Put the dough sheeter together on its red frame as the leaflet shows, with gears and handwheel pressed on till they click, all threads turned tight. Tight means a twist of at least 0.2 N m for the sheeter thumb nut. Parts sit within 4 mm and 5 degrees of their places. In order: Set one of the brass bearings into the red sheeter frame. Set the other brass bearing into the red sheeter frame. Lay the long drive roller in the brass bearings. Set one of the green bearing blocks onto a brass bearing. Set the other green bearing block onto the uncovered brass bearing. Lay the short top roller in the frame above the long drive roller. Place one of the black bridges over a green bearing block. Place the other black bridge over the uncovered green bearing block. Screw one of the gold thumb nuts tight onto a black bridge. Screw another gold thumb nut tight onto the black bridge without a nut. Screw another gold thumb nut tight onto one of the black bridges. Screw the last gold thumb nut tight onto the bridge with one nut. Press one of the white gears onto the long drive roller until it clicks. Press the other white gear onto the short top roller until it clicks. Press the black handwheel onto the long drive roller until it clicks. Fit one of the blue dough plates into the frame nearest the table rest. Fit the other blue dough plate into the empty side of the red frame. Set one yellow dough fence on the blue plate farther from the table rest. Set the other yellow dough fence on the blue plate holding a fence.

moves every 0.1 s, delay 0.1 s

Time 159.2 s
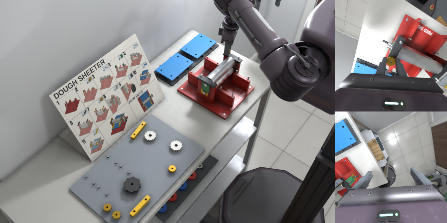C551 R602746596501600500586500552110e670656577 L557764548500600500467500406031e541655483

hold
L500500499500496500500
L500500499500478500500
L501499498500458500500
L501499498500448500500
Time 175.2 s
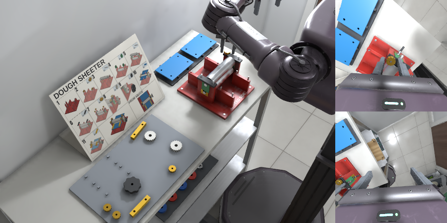C551 R602746596501600500586500552110e670656577 L557764548500600500600500501036e534671481

L500499499500447501500e503501503
L501499498500447501500e505501503
L501499498500447500500e502499502
L500499498500447500500e503501502
L499499498500447500500e503501502
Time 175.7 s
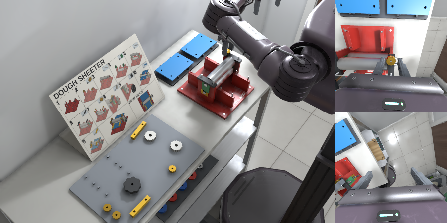C551 R602746596500600500586500552110e670656577 L557764548500600500553500585036e534670481

L500500498500447500500e503502502
L500499499500447500500e502501502
L500499498500446500500e501501501
L500499498500446500500e501500501
L500500498500447500500e501503501
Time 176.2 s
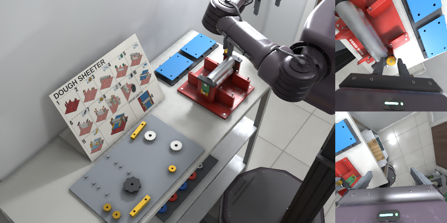C551 R602746596501600500586500551110e670656577 L556764548500600500456501590036e534670481

L500499498500447500500e504500502
L501499498500447500500e503499502
L501499499500447500500e502502502
L501499498500447500500e501503501
L500499498500450500500
